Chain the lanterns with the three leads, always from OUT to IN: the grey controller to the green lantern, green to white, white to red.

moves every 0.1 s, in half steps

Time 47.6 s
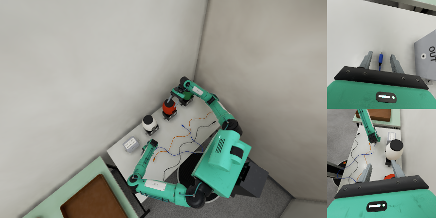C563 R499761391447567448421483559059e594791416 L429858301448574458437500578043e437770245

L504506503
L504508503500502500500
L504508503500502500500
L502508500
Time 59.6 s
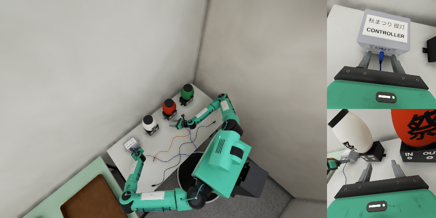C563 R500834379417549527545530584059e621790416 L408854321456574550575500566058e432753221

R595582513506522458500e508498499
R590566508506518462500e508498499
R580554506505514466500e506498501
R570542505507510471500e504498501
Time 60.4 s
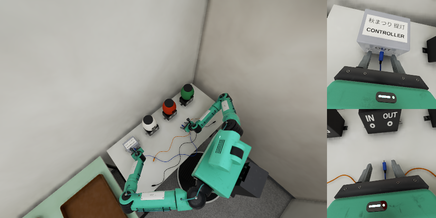C563 R528854381449574544566501575059e624789416 L408854321456574550575500566058e432753221

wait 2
R500498498
hold
R500500498500502500466
R502504500
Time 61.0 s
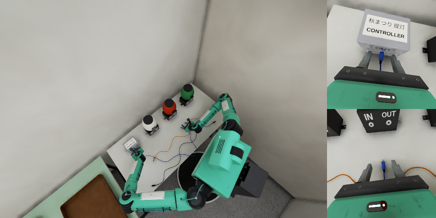C563 R529854381450574545567500575057e624789415 L408854321456574550575500566058e432753221

R502506502500502500500
R501506504500504500500
R500506502
R500506502500504500500
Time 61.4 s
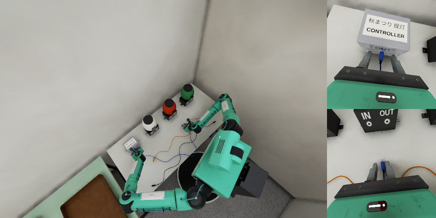C563 R529856382451574546568500573025e624790415 L408854321456574550575500566058e432753221

R502508502
R502510500
R502510498
R500510498
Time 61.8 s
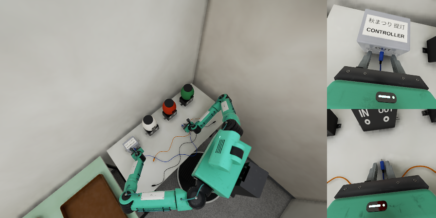C563 R529858382452575546569500572025e624791415 L408854321456574550575500566058e432753221

R500510500
R502510500
R502510498
R502510498
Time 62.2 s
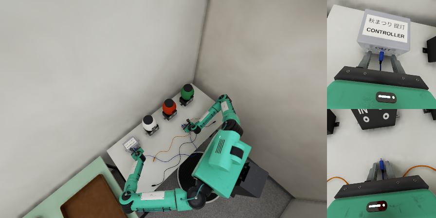C563 R529861383452574546569500572025e623792414 L408854321456574550575500566058e432753221

R500510498
R500510498
R502512498
R502498498
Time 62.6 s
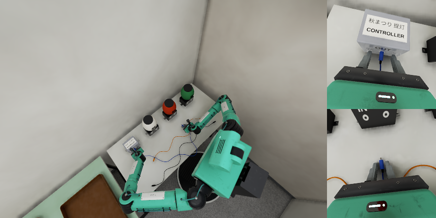C563 R529862383451574547569500572025e623793414 L408854321456574550575500566058e432753221

hold
R500498500
hold
hold
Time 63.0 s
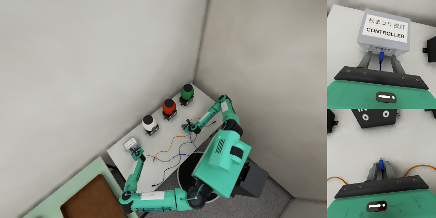C563 R529862383452574546569500572025e623793414 L408854321456574550575500566058e432753221

hold
R500500498500500500476
hold
hold
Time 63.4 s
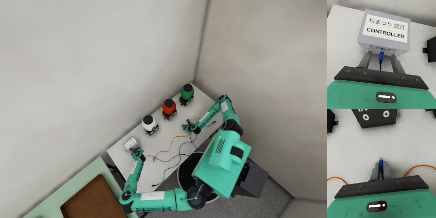C563 R529862382452574546569500572011e623793414 L408854321456574550575500566058e432753221

hold
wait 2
R504480503 L510484489
R509456509 L519466479498500500500
R516434527500502500500 L532448466496500497500e503476454
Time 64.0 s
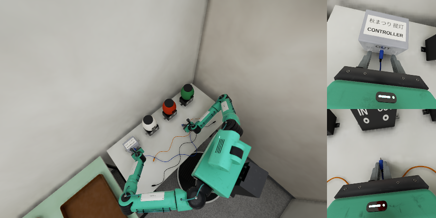C563 R529858383452575546569500572011e625790415 L409851319456575550575501566058e432751219

R527430545 L539438457495500495500e505468440
R539446565500504498500 L544434448493500493500
R548468580498504498500 L549436447493500493500e512470435
R555486587498504498500 L546442450491500493500
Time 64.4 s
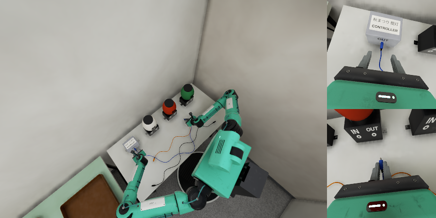C563 R537847396454576547571500570011e636776418 L418838310459579546575500566058e434744205

R559498588500504500500 L539452455491500493500
R562506584502506500500 L529464468493500493500
R564510585502506500500 L520476477e508496473
R560512584502504500500 L510488487498500498500
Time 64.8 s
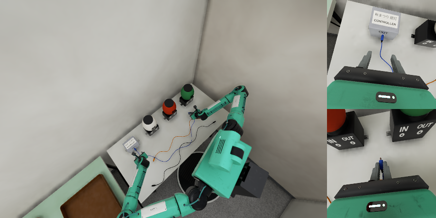C563 R548848412455575548573500568011e650762416 L424830303462582542575500566058e436740197

R549514587502504502500
R526516583502504502500
R503518575
R487514557
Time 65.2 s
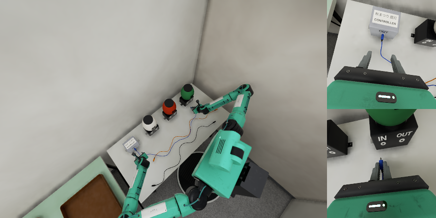C563 R555852432456574550575500566011e655756415 L425829302463583542575500566058e436740196

R484508538 L500498498
R489500517
hold
hold
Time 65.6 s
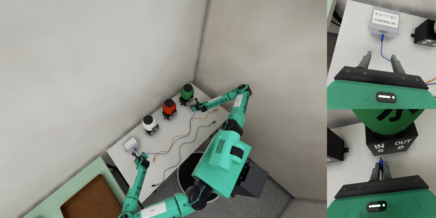C563 R553853437456574550575500566011e653758415 L425829302463583542575500566058e437740196

hold
R499502508
R493504519
R486502522500502500500
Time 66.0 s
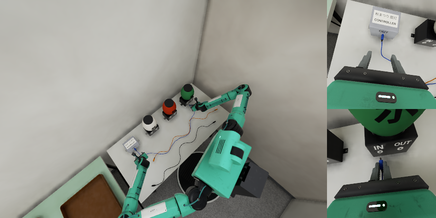C563 R552853439456574550575500566011e652758416 L425829302463583542575500566058e437740196

R485500518
R488498512
R493498509
R493496509
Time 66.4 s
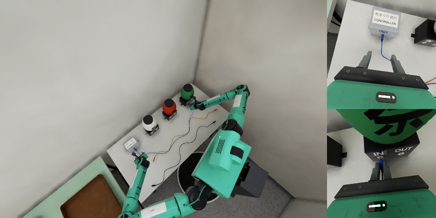C563 R550854442456575551576500565011e651760416 L425829302463583542575500566058e437740196

R493496509
R490498511
R492500511502500500500
R492500513
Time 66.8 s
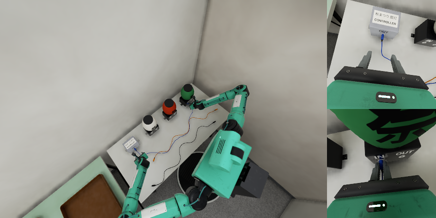C563 R548853444456574551576500565011e650761417 L425829302463583542575500566058e437740196

R492500511
R492500511
hold
hold
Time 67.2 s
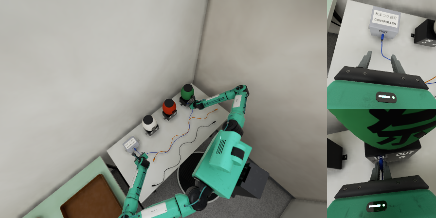C563 R548853444457575550576500565011e649761417 L425829302463583542575500566058e436740196

R497500506
R502500500
R504500499
R505500497
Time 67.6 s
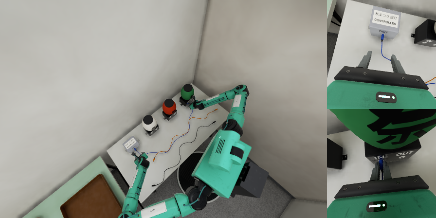C563 R548853444456574551576500566011e650761417 L425830302463583542575500566058e436740196

hold
hold
R502500498500500500540 L502498498
R502500498498500500540
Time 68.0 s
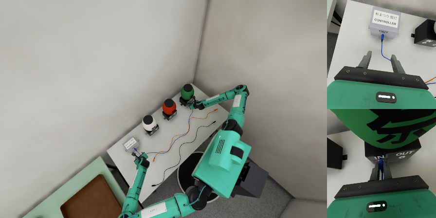C563 R548854444456574551576500566023e650761417 L425829302463583542575500566058e437740196

R502500498498500498540
R500496500500500500524
hold
R500498498
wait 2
